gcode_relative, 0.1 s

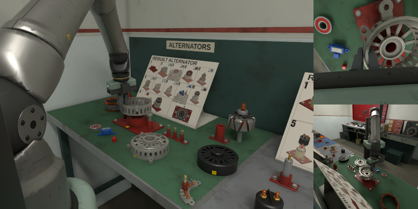R 603 -251 92, 5 -3 -100, 25 -97 4, 10. Base. Camera -272 -118 404, 90 -29 -32, -31 -95 -1

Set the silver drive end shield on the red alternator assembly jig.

G91 G1 X0.1 Y0.0 Z-2.4 A0.0 B0.0 C0.0 S0.0
